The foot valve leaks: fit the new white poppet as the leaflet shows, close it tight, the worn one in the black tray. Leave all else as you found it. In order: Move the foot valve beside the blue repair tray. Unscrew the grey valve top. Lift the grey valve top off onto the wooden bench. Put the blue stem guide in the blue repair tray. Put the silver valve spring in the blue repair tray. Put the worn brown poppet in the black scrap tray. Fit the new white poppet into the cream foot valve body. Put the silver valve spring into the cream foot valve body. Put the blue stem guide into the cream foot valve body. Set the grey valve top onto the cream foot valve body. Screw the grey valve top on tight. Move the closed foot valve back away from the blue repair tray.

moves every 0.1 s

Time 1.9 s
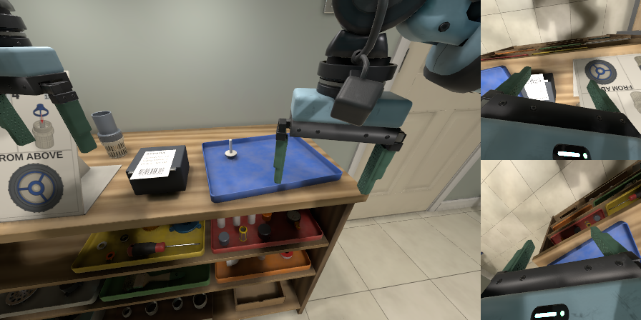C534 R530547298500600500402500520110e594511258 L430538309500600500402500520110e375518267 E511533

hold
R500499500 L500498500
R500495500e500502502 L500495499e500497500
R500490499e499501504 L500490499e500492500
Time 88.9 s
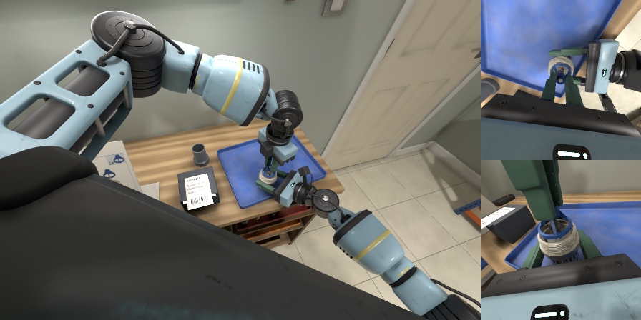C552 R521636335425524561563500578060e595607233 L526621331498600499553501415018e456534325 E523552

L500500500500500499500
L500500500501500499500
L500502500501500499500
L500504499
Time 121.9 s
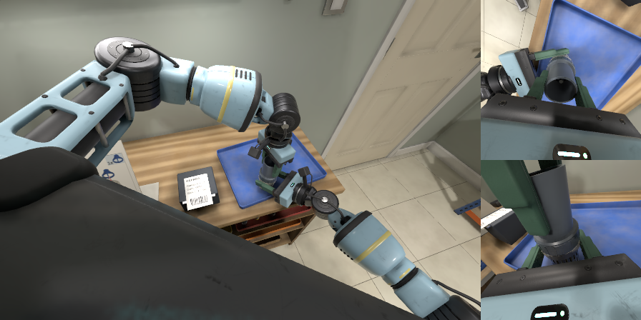C552 R521635335426524563565500576060e595607233 L526622330499600500456500590048e452542326 E523552

L500500500500516500500
L499500499500516501500e501497499
hold
L500500500500508500500
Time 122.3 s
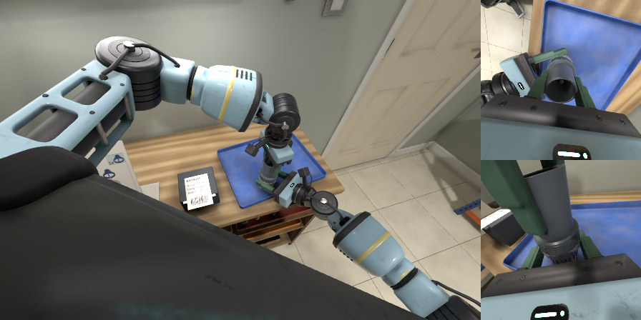C552 R521636335427524564566500575061e596607233 L526623330499600501467499594048e453542327 E523552

hold
hold
hold
R499499498500495500524
hold
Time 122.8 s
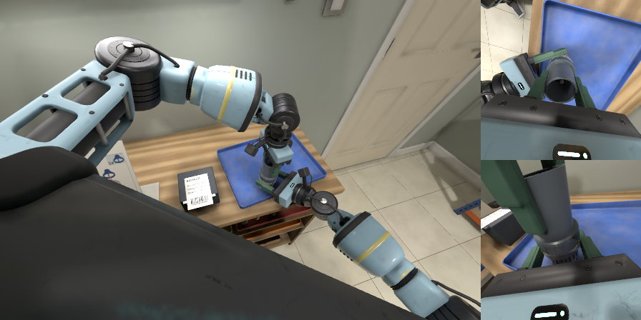C552 R521636335427524564566500575068e596607233 L526623330500600501469499595048e453542327 E523552

hold
hold
R499500500
hold
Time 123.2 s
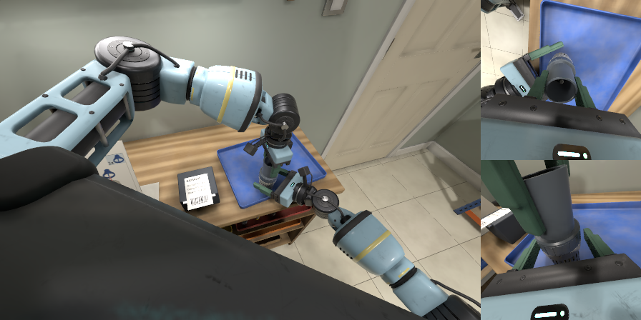C552 R520636335425524561563500577085e595607233 L526623330500600501472499596048e453542327 E523552

R504499497
R511498491
R518497486
R523495482
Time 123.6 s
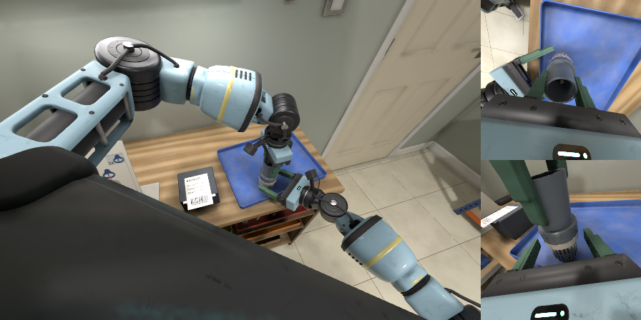C552 R526635331425524561563500578085e599607229 L526623330500600501472499596048e452542327 E523552

R526489479
R527481479
R526474480
R524470481
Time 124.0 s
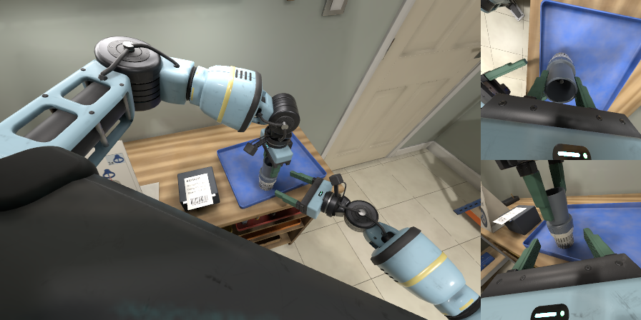C552 R537626321425524561563500577085e611602220 L526623330500600501472499596048e453542327 E523552

R520472483
R514480488
R509488493
hold
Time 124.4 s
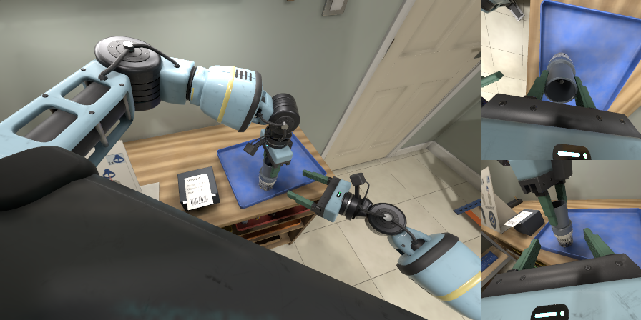C552 R543618317425524561563500578085e619595215 L526623330500600501472499596048e453542327 E523552

R500499500
hold
hold
L500489500
L499479500500499501500
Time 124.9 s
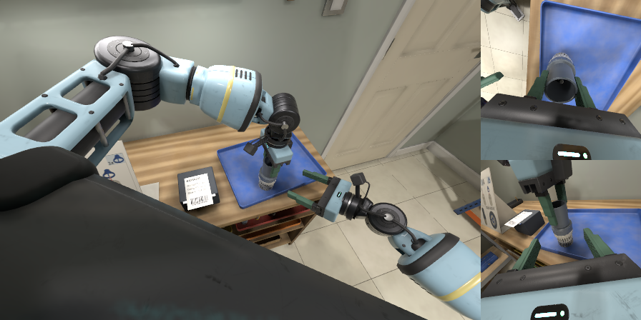C552 R543618317425524561563500578085e619595215 L526621330499600501472499596048e452541326 E523552

L496470500500496500500
L491468500500490500500
L480474503500478500500
L470484505500467500500e470486500
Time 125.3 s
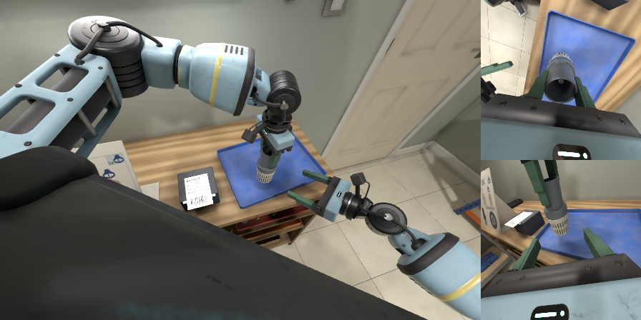C552 R543618317425524561563500578085e618595215 L521609331499600501455499589048e446535327 E523552

L464490505500462500500e466487499
L464490505500461500500
L465490505500461500500
L464490506501460500500
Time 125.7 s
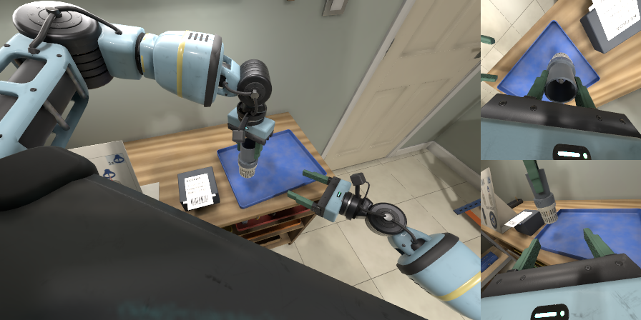C552 R543618317425524561563500578085e619596215 L506605334499600500414499551048e432530326 E523552

L464490506501460500500
L465490505500461500500e467493492
L465490505500461500500e466493490
L464490505500461500500e468495489
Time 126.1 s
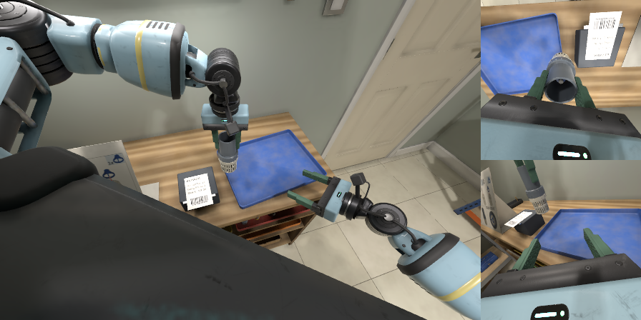C552 R543618317425524561563500578085e619595215 L490601336499600500400499494048e416528322 E523552

L464490506500461500500e467495487
L465491505500461500500
L465491505501461500500
L465493505501461500500
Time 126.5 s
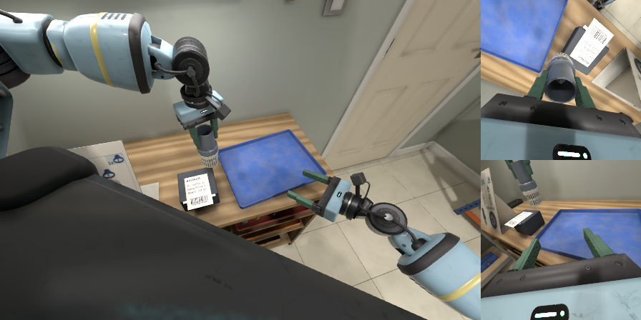C552 R543618317425524561563500578085e619595215 L475597339499600501421500439048e402527317 E523552

L465498506500461500500
L464503506500461500500
L465507505500461500500e475507484
L465509505500461500500e476507483
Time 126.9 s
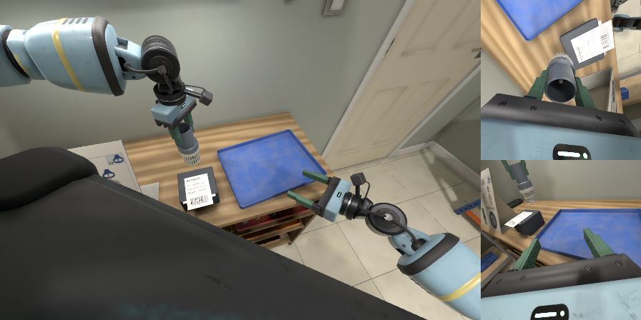C552 R543618317425524561563500578085e619595215 L460598341499600500468500405048e390530309 E523552

L465510505500461500500e477510483
L465509506501461500500e478511482
L464510506500461500500e479511482
L464509506500461500500
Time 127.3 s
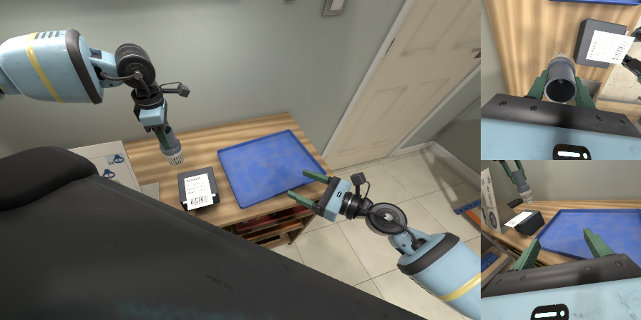C552 R543618317425524561563500578085e619595215 L444602344500600501526501403048e380534302 E523552

L465511505500461501500
L465508505501461501500
L465509505500461500500
L465510505500462500500
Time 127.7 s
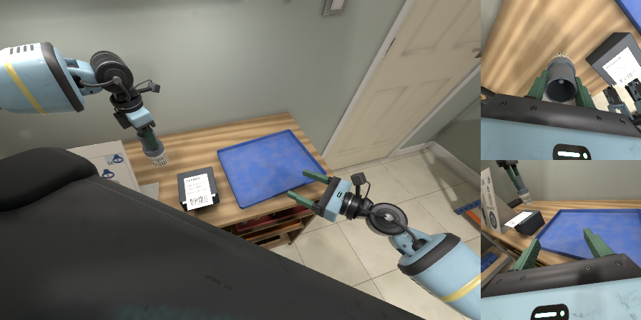C552 R543618317425524561563500578085e619595215 L429606346499600500575501434048e373540294 E523552

L465510506500461500500
L466511506500462500500
L472517505501469500500
L480524503501478501500
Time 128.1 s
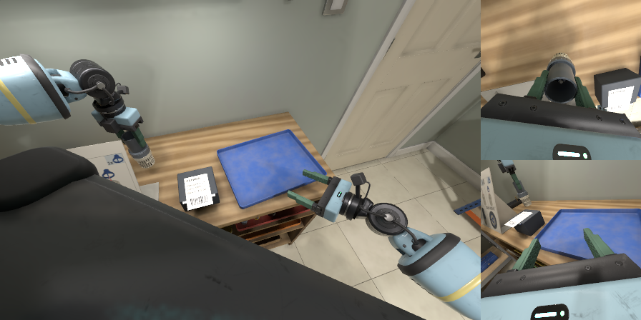C552 R543618317425524561563500578085e619595215 L414612349500600501598501482048e369544288 E523552

L490525501500488501500
L497523501
L500517500
L500511500
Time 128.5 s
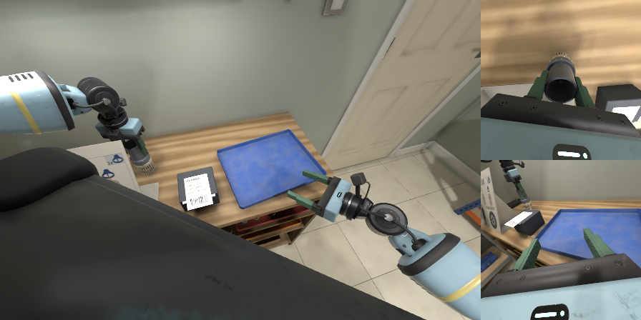C552 R543618317425524561563500578085e619595215 L412621349499600500600501493048e369545288 E523552

L500505500
hold
hold
L500501500500500500520
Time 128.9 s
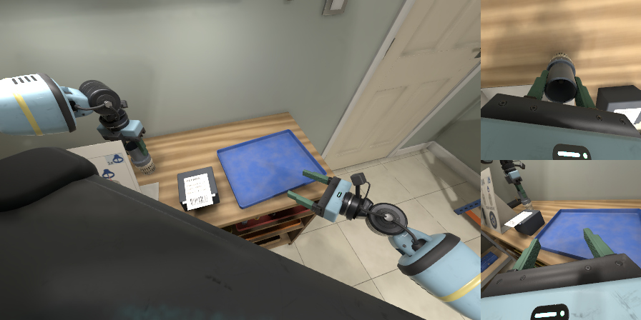C552 R543618317425524561563500578085e619595215 L412623349499600501600501493049e369545289 E523552

hold
hold
hold
L500499500
L500492500
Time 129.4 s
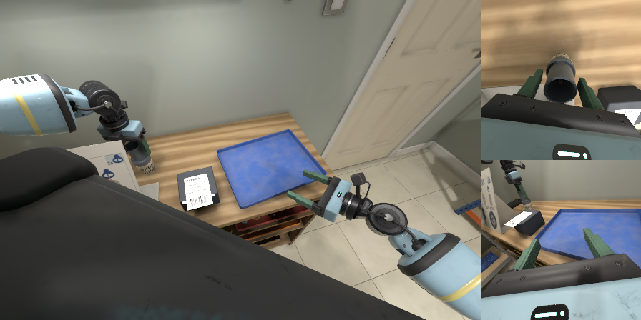C552 R543618317425524561563500578085e619595215 L412623349499600501600501493068e369545289 E523552

L501483500500500500503
L501473499
L500465499500500500505
L500461500
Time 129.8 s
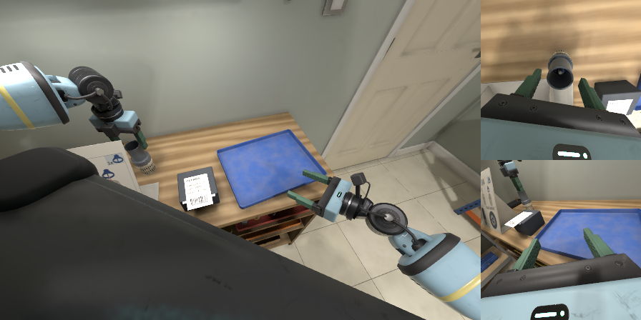C552 R543618317425524561563500578085e619595215 L412612349499600501600501493073e368545286 E523552

L500461500
L500463500
L500464500
L500473500499501500500
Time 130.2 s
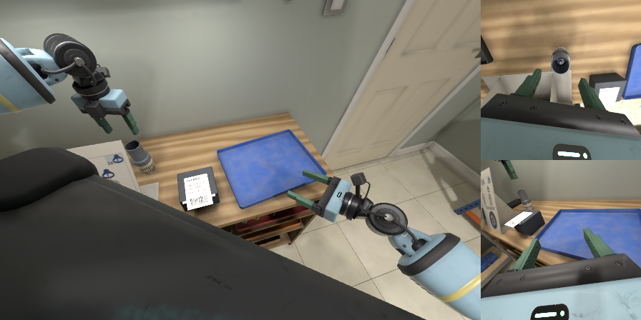C552 R543618317425524561563500578085e619595215 L412596349499600501600501493073e367543286 E523552

L500482500499501500503
L500491500
L500497500
hold
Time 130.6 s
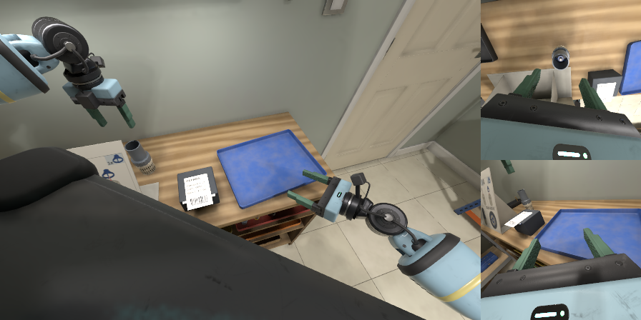C552 R543618317425524561563500578085e619595215 L412591349499600500600501492076e368543286 E523552

hold
hold
hold
hold
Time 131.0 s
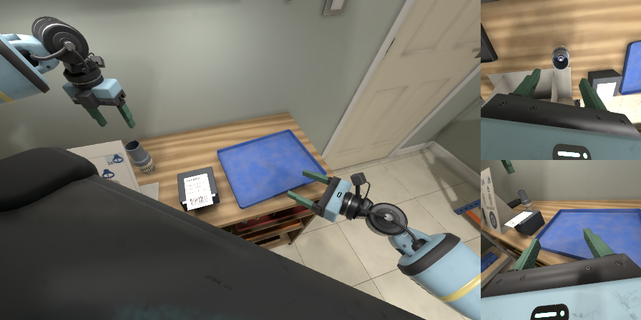C552 R543618317425524561563500578085e619595215 L412591349499600500600501492076e368543286 E523552

hold
hold
hold
hold
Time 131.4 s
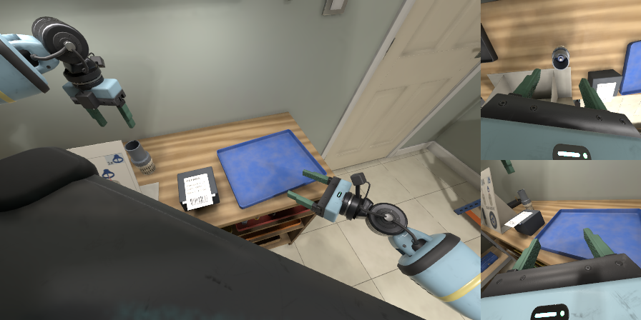C552 R543618317425524561563500578085e619595215 L412591349499600500600501492076e368543286 E523552

done
